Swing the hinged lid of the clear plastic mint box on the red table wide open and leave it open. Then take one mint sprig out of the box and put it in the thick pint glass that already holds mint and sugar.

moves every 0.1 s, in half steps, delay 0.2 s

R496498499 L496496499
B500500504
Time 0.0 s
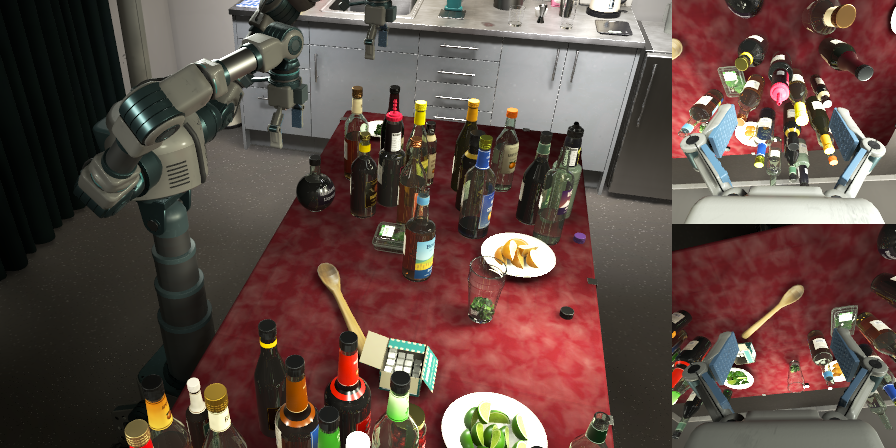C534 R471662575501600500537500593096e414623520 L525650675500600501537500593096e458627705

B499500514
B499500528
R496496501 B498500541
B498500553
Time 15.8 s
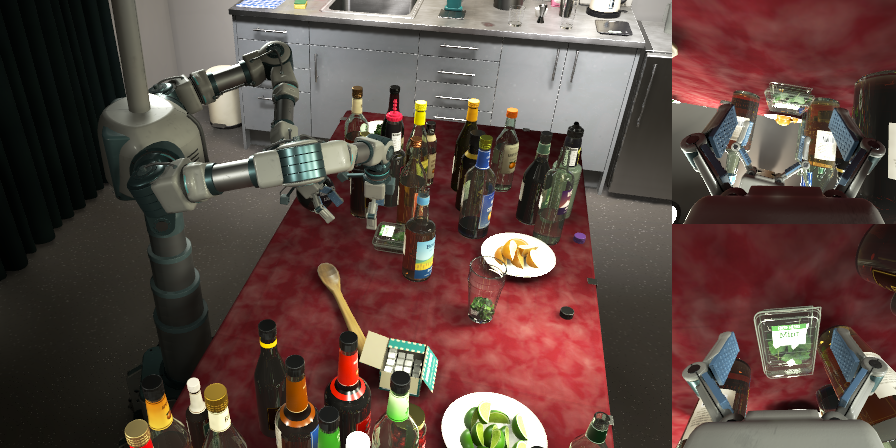C534 R525741614503599510525490596096e479663546 L499744622567570476522513597096e453666703

hold
L498498502
hold
L497496503
hold
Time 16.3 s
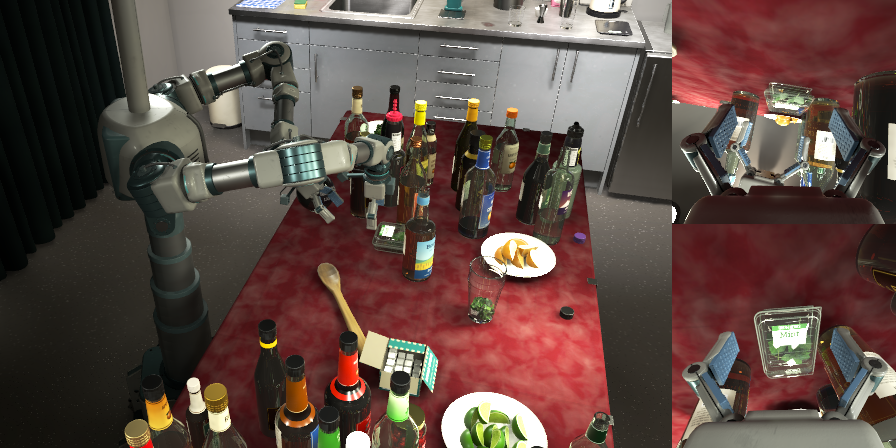C534 R525741614503599510525490596096e479663546 L499744622567570476521513597096e453666703

hold
L498498500
R504504501 L500500500
R519516502 L504500499
R527526502 L510502498e504498489
R530530504 L512504497e504502491
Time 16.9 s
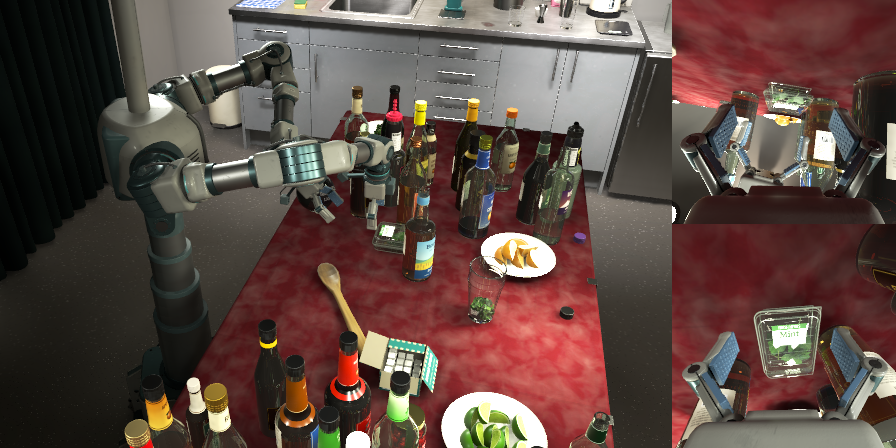C534 R526742614503599510524490596096e480665547 L499744622567570476521513597096e453666703

R525530502502500500500 L511504495e505510495
R515528503 L511504495498500500500e505512495
R505526503 L514502497e503508497
R500526502 L512502497e503510497
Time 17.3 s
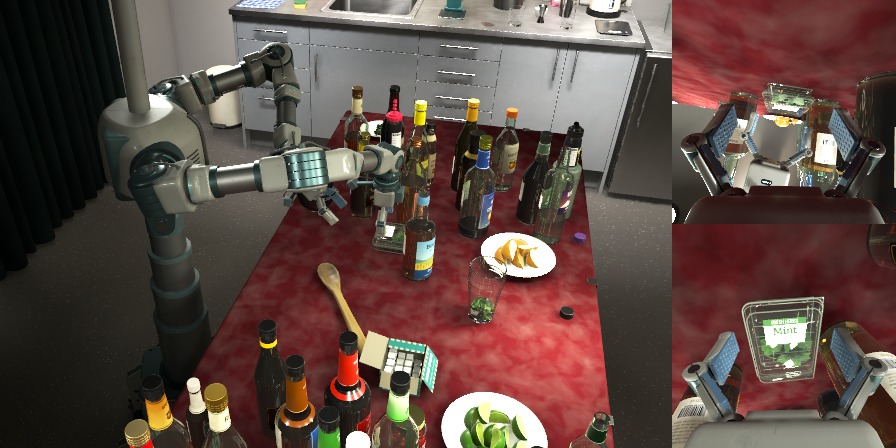C534 R533750615502599511525489596096e481671551 L502746621567571476521513597096e454667702

R500522502 L508502498e503506495
R500516502 L506502499498498498500e503504495
R498510500 Le502506500
L500498500500500500500
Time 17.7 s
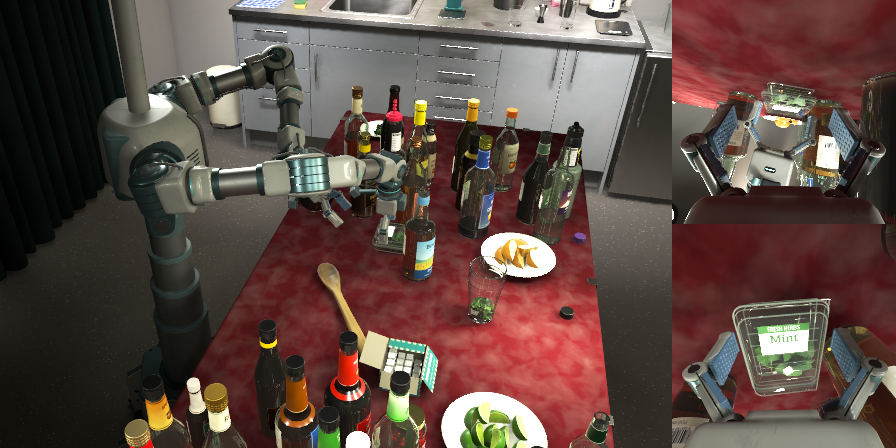C534 R534755615502599511525489596096e482674552 L505747621567570475521514597096e455668701

L498498500
R498496500
R498496500500500500460
R498496500500500500460
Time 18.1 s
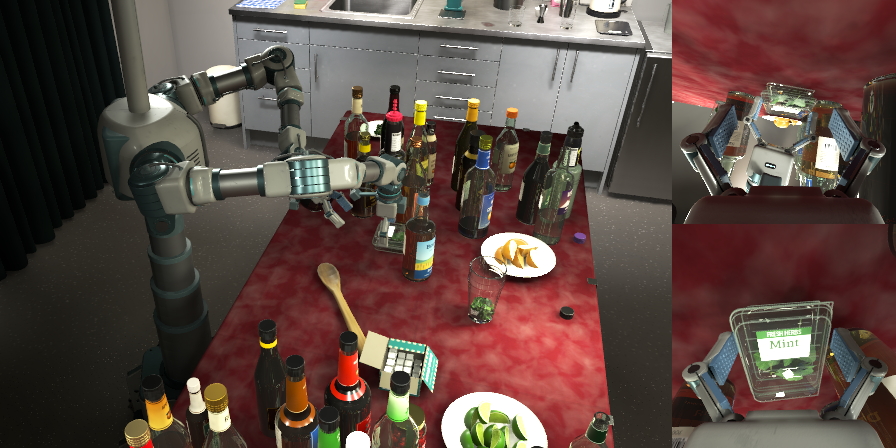C534 R534757615502599511525489596096e482675552 L506747620567570475521514597096e455668701

R498496500500500500460
R498498500500500500490
R496498501500500500490
R496498501500500500490
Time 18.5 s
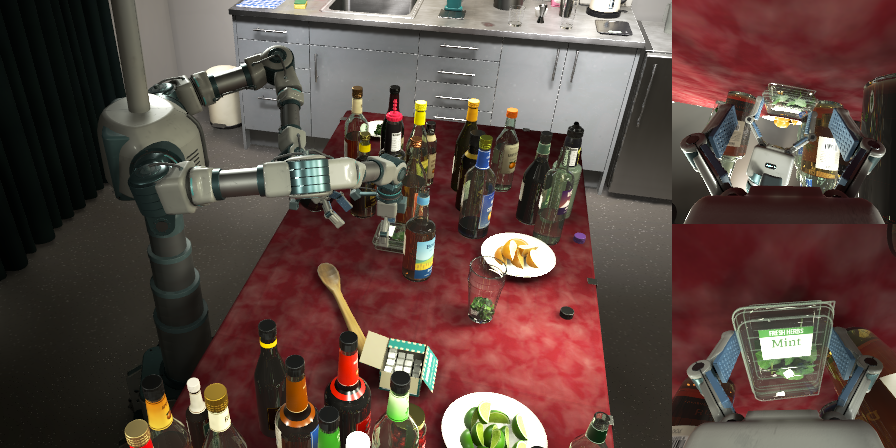C534 R534756615502599511525489596092e482675553 L506747620567570475521514597096e455668701

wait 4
R494492499499500506500 L510506498
R492488500501500512500 L521514493
R490484500504500516500 L529522491
R490482500504500519500 L533524490
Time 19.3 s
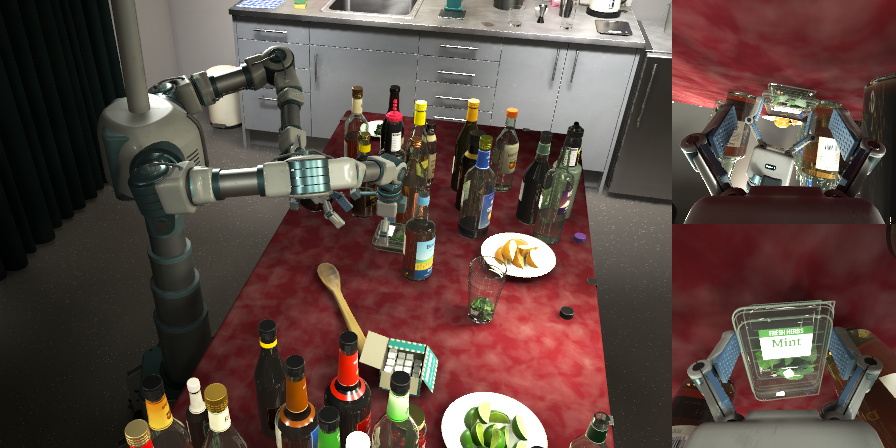C534 R533755615499599511525490596092e482675553 L507749620567570475521514597096e455670699

R489482498504500519500 L535526490
R490482500504500519500 L533524490e510520479
R490482500504500518500 L525518494e507518486
R492486500504500516500 L518512496498502498500e506516488
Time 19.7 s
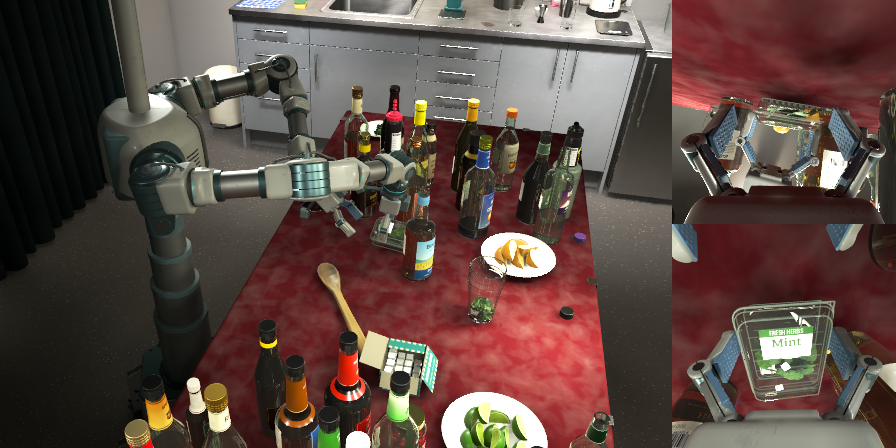C534 R532752615486598514526490596092e482678554 L515755618567570475521514597096e458675695

R494490501 Le503506493
R494496501 L498502500500500500500
L498494500
hold
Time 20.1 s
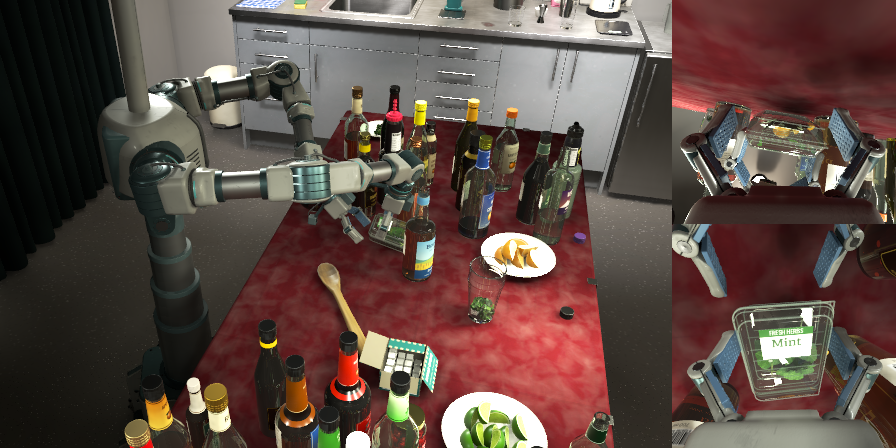C534 R531750615478596516527490596091e483680556 L519758617567570474522515596096e458676694

hold
hold
R496498501
hold
R497498503
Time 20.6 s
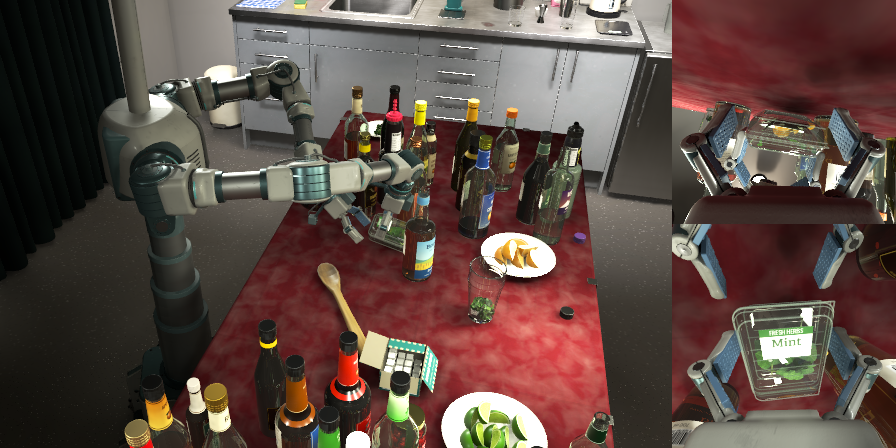C534 R531750615478596516527490596091e483679556 L519757617567570475521515597096e458676694

hold
hold
hold
L507500503502502500500
L515502503504502499500
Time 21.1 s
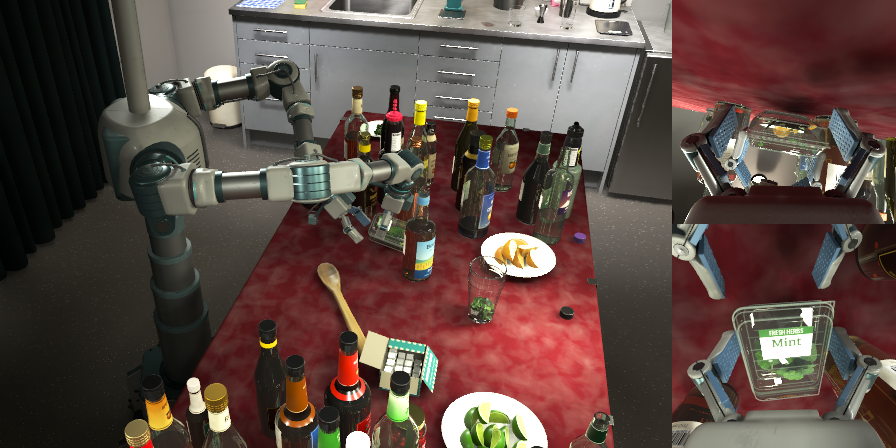C534 R531750615478596516527490596091e483679556 L519757617567570475521515597096e458676694

L518502500
L519502496
L518502496
L516500496
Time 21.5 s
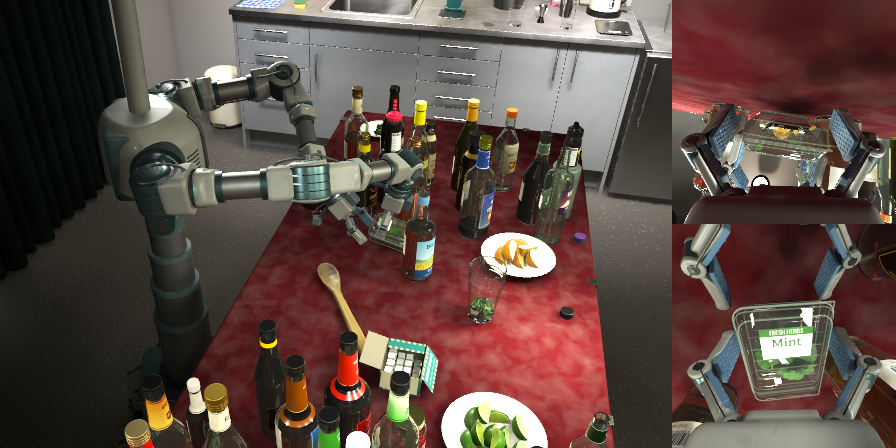C534 R531750615478596516527490596091e483679556 L523759616567570475522513597096e459677691

L512494497
L506490499
L504486499
R494498501 L502486500
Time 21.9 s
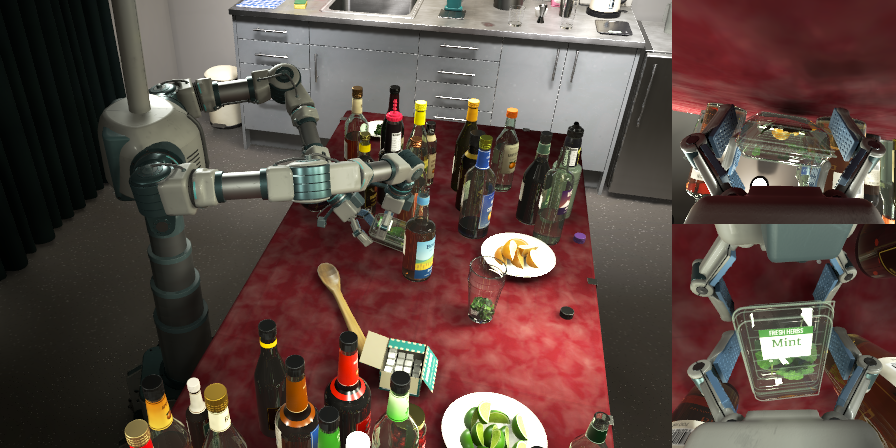C534 R531750615478596516528490596091e483679556 L525759616567570476522513597096e459677690

hold
hold
hold
L498494498500502500460
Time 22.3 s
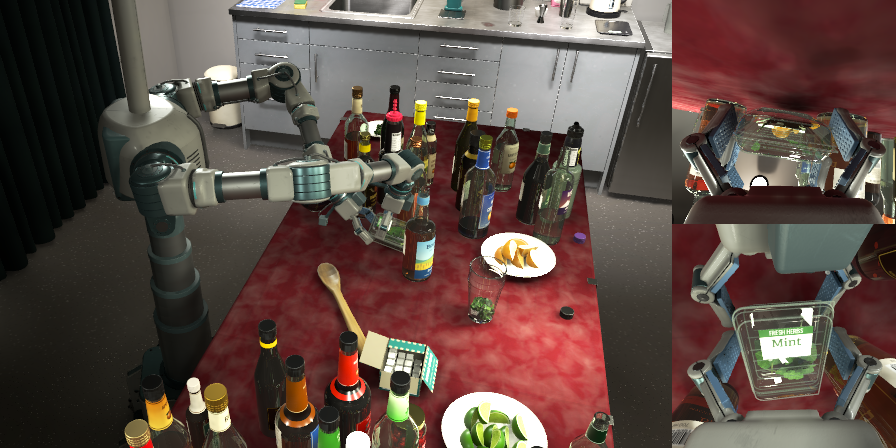C534 R531750615478596516527490596091e483679556 L526758616567570475522513597096e459677690

L498494498500502500460
L498494498502500500460
hold
L496496499
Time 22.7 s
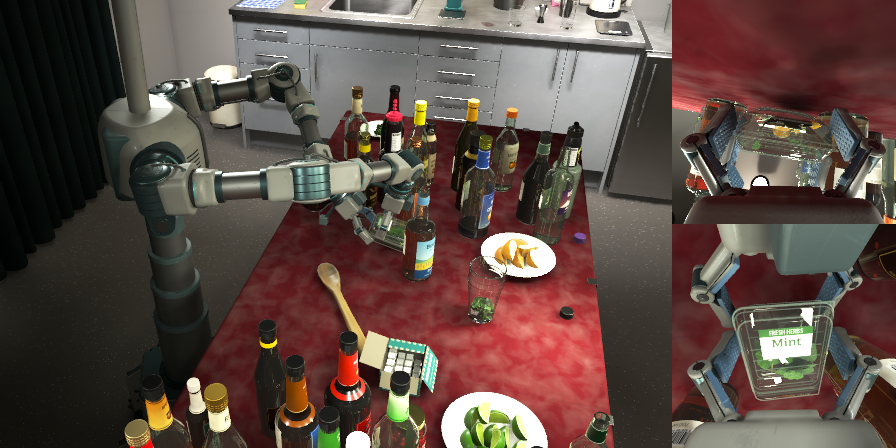C534 R531750615478596516527490596091e483679556 L526757616566570475522513597096e459676690

L496496499500502498500
hold
hold
hold
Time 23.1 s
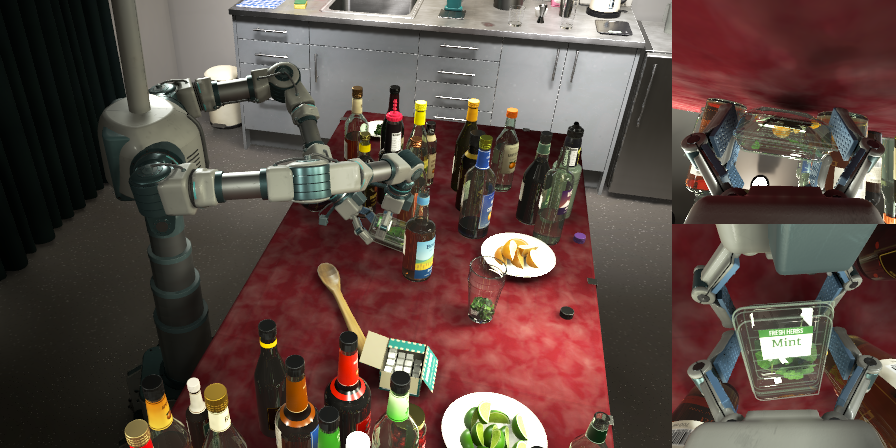C534 R531750615478596516527490596091e483679556 L526757616567570475522513597095e459677690

hold
R496498501504502501500
R497496503506502501500
R498494502510504500500
R498494502512504497500 L496496499498500500500
R498492502516504496500
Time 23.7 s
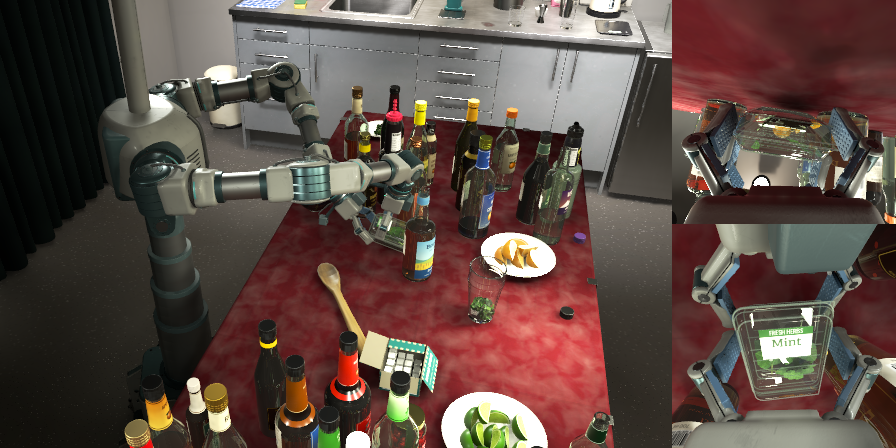C534 R531750615478596518528489595091e482679554 L526757616567570476523512597095e459676690

R498490502518506496500
R498490502519506496500 L496498499
R498492502518506496500
R498492502516504498500
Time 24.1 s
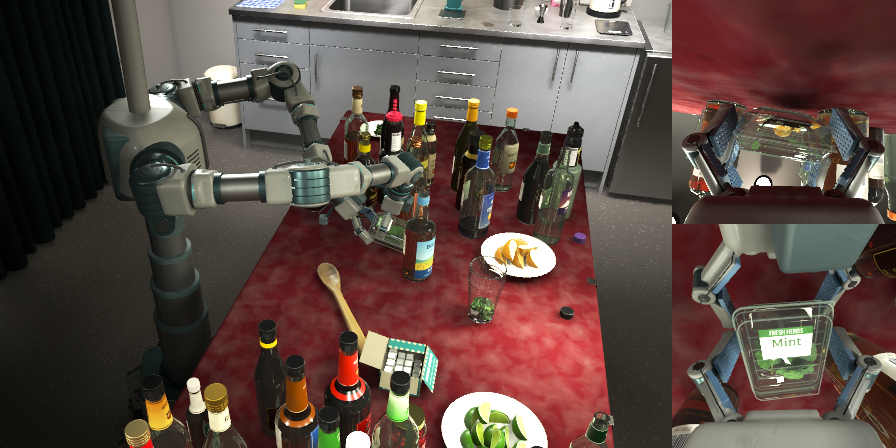C534 R531749615481595525530482594091e482679549 L526757616567570476523511597095e459676689

R498492502516504498500
R499492504
R499494504
hold
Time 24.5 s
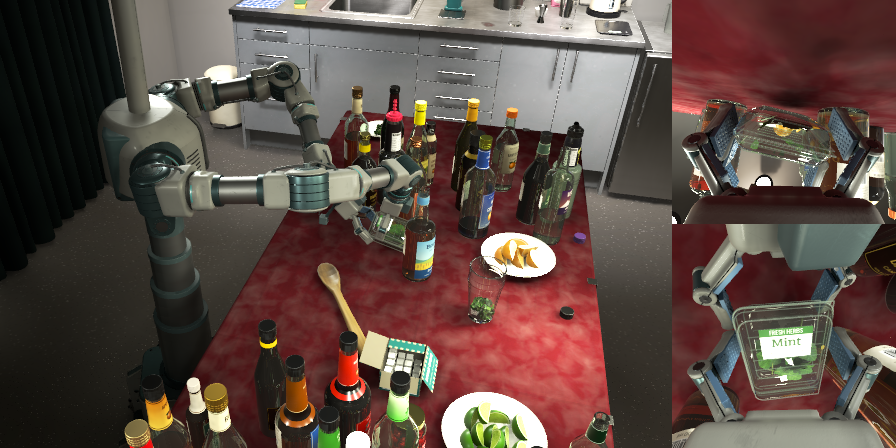C534 R531749614482594530531477592091e482679546 L526757616567570477523509597094e459675689

hold
R499492506514502497500
R499490506518502496500
R501490506519502496500
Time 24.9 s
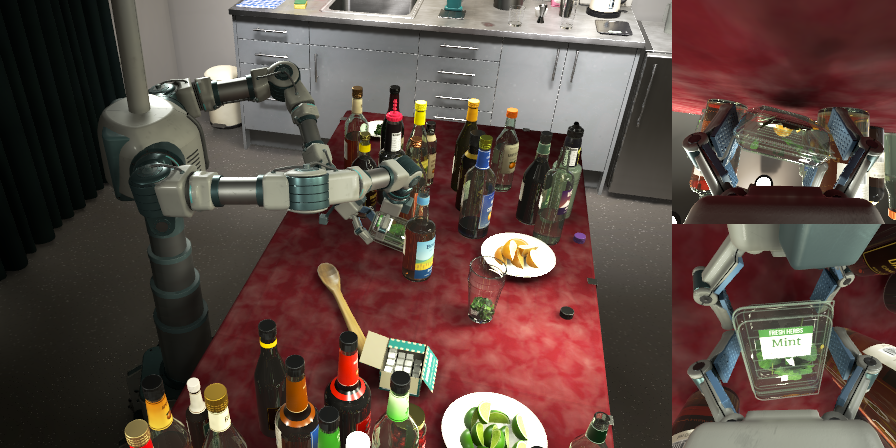C534 R531749615482593531531476592091e482679545 L526757616567570477523510597094e459675689

R499490506518502496500
hold
hold
R498498498504502501500 L499500504498498500460
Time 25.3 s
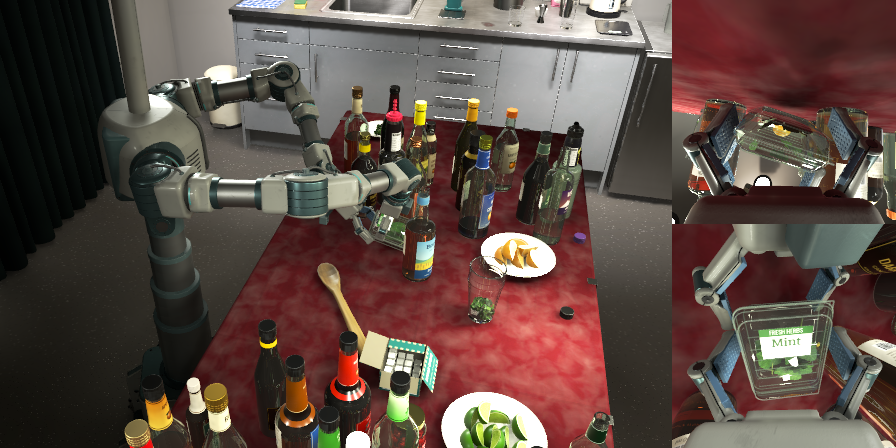C534 R532747616485591539531467589091e481680542 L526757615567570475523512597079e459676689

R493502495498498502490 L504496509500498500460
R493504495498498502490 L505494511500498500490
R491506496498496502490 L507494513500498498490
R489508496497496503490 L507492513500498498490
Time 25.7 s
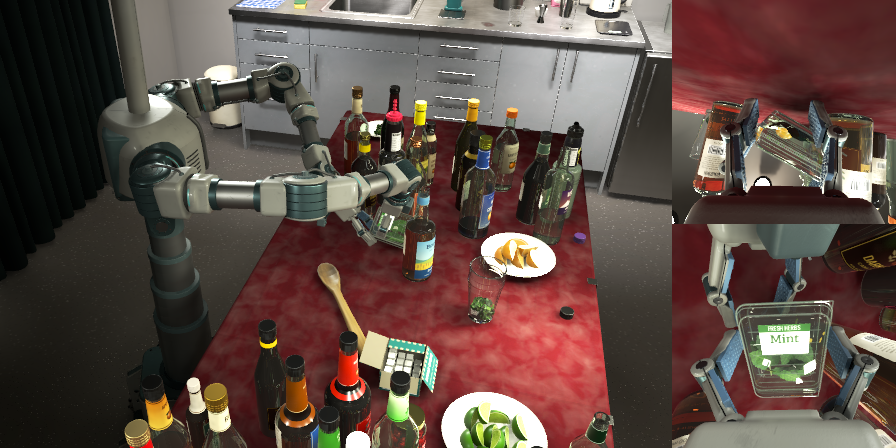C534 R533746616486590542533464587087e481680541 L525758614566571474524513596053e459677689

R489508496496496501490 L507492515500498500490
R489506496497496503490 L509492514500498500490
R488506494497494503500 L509492514500498498490
R488506494 L509492514502498498490
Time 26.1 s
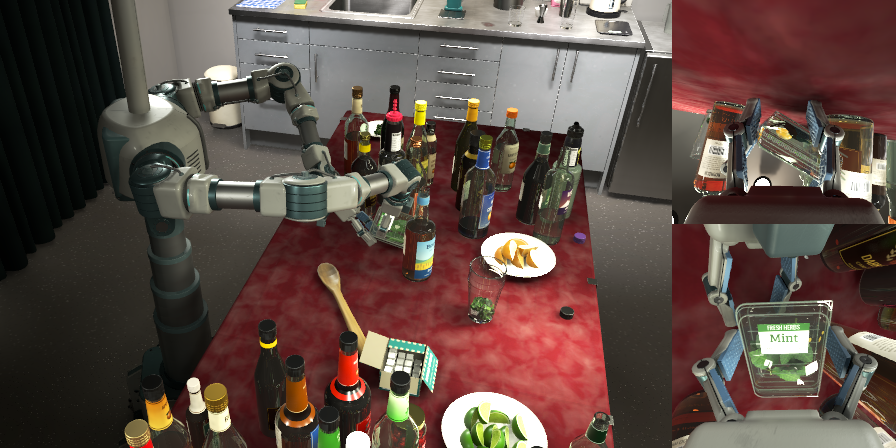C534 R533746616487590543534464587087e481680540 L524758614566571474523514596049e459677690

L509492514502498498500
hold
L509492514502498498540
L510492516502498498540
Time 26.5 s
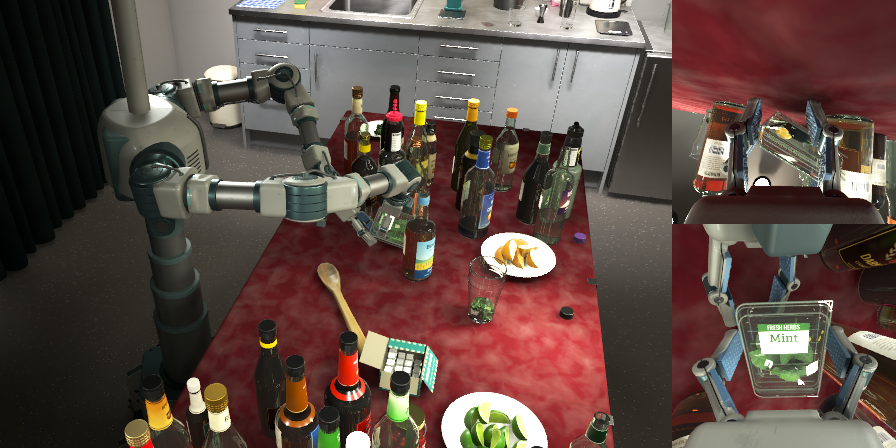C534 R533746616487589543534463587087e481680540 L525758614566571474523514596048e459677690

L507492513500498498540
L499492506500500500530
hold
hold
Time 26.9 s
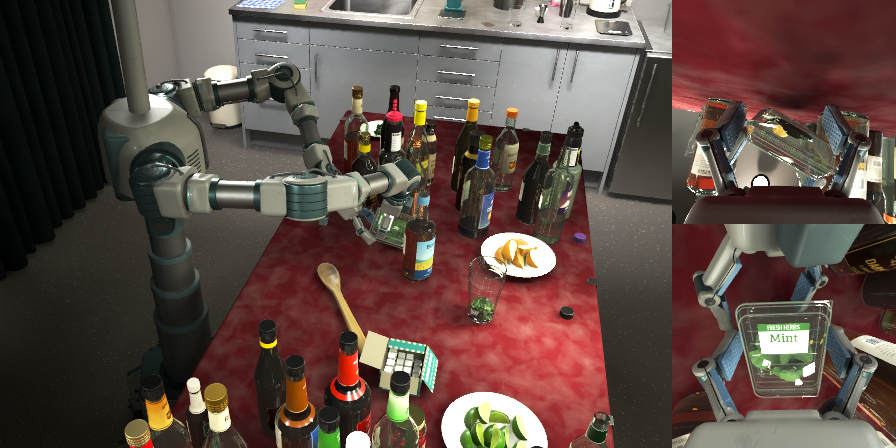C534 R532747616486590541531465588087e481680540 L526757616567570475522513597096e459677690

hold
L498498502
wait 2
L487496505
R496502499 L475494508
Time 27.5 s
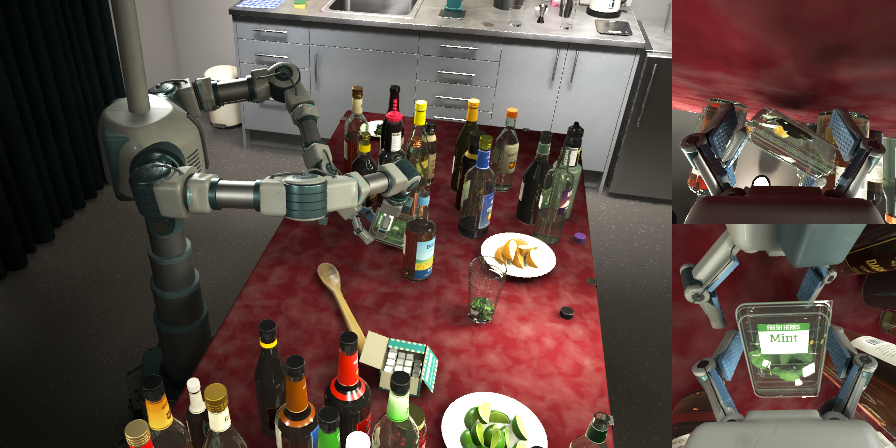C534 R532747616486590541531465588087e481680540 L526757616567570475523513597096e459677690

L469492509e495494515
R496502499497500505500 L471492509e496494511
R493502497488496509500 L477494505e497496507
R493504495480494511500 L484496500
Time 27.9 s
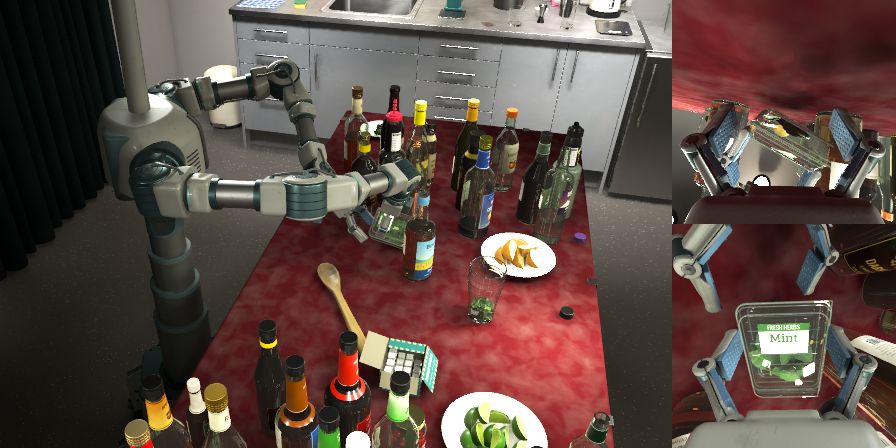C534 R532747616485590540531466589087e481680541 L521756617567570475523513597096e458675693

R493504497476494514500 L489496498498498500500
R495504497474494514500 L491496498
R493506495473492514500 L491498498
R493506495474492514500 L493498497
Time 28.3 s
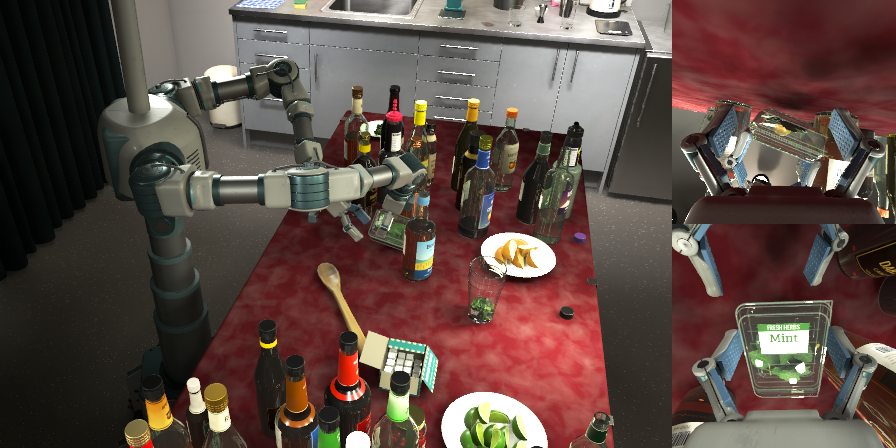C534 R532747615476594525529483594087e482680552 L518756617567570475522514597096e458675694

R493504495478494511500 L496498499500498500500
R493504495484494510500
hold
R493500497497500503500
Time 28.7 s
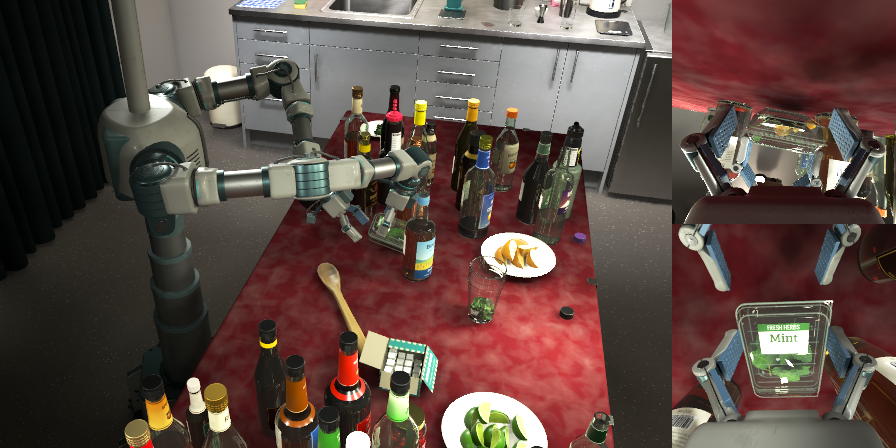C534 R532748615468594509525500597087e482683566 L517756617567570476521514597096e458676693

hold
hold
L512502499500502500500
L524508497
